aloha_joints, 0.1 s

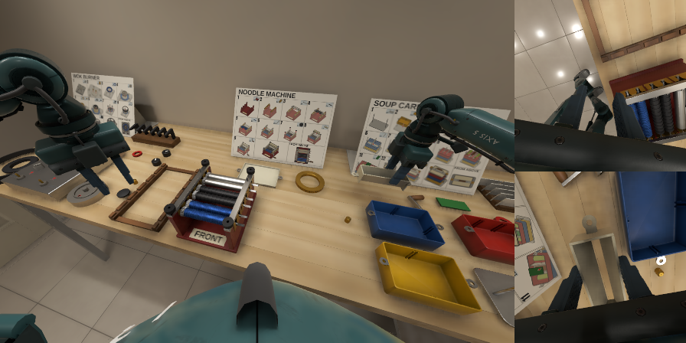R joints 80 61 -76 78 -96 95 122, 509 -425 125, 0 0 -100, -96 27 0, 49. L joints 114 70 -99 118 -76 99 -89, 375 308 224, 0 0 -100, 68 -73 0, 36. Torso joints 439. Base. Head 0 42. Camera 113 0 494, 74 0 -67, 0 -100 0
[1.997, 1.229, -1.727, 2.059, -1.328, 1.724, -1.551, 0.33, 1.404, 1.063, -1.326, 1.361, -1.669, 1.650, 2.133, 0.44, 0.439, 0.000, 0.000, 0.000, -0.001, 0.733]

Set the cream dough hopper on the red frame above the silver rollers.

[1.997, 1.230, -1.727, 2.059, -1.328, 1.724, -1.551, 0.33, 1.413, 1.063, -1.322, 1.362, -1.666, 1.661, 2.133, 0.35, 0.439, 0.000, 0.000, 0.000, -0.001, 0.733]
